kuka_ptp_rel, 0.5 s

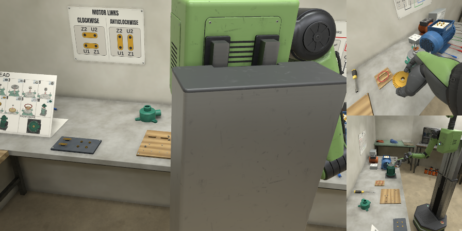R joints -7 24 110 -61 101, 505 -307 206, 60 36 -72, 33 -93 -19, 35, tips 15 12 124, 14 81 125, 6 44 63, -10 42 56. Torso joints 923. Base. Camera -490 194 767, 87 -17 -46, -18 -98 2

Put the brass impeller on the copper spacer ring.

PTP_REL {A1 5.90, A2 6.52, A3 0.34, A4 -15.84, A5 0.81}
GRIP(20.2)
